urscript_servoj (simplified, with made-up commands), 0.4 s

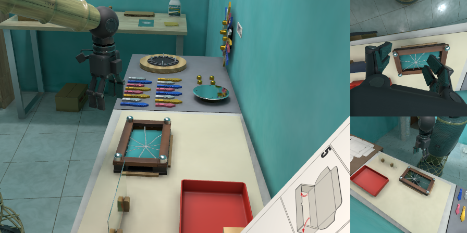R joints 154 19 38 104 -32 -69 68, 656 -61 221, 0 0 -100, 41 91 0, 86. Torso joints 407. Base. Camera 866 -1093 694, 0 89 -45, 100 2 3
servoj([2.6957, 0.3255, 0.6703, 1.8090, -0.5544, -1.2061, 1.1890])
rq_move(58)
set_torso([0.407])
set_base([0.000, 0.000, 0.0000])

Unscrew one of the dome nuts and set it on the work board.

servoj([2.7358, 0.2048, 0.4241, 1.8355, -0.3992, -1.0371, 1.8024])
rq_move(176)
set_base([0.000, 0.000, 0.0001])
